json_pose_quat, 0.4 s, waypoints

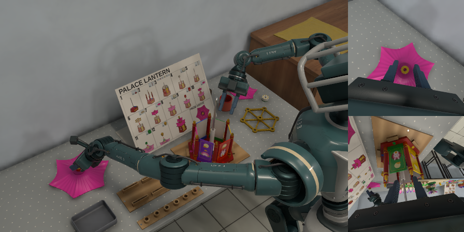R 449 -17 173, -25 65 -72, -93 -36 0, 35. L 707 523 67, 62 25 -74, 37 -93 -1, 41. Base. Camera -202 918 1175, 52 -52 -68, -69 -72 2
{"right": {"position": [0.449, -0.017, 0.173], "rotation": [0.212, -0.765, 0.525, 0.308], "gripper": 0.035}, "left": {"position": [0.707, 0.523, 0.067], "rotation": [0.070, -0.917, -0.174, -0.352], "gripper": 0.041}, "base": [0.000, 0.000, 0.000]}

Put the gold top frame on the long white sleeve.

{"right": {"position": [0.429, -0.145, 0.111], "rotation": [0.208, -0.765, 0.526, 0.308], "gripper": 0.044}, "left": {"position": [0.707, 0.522, 0.067]}}
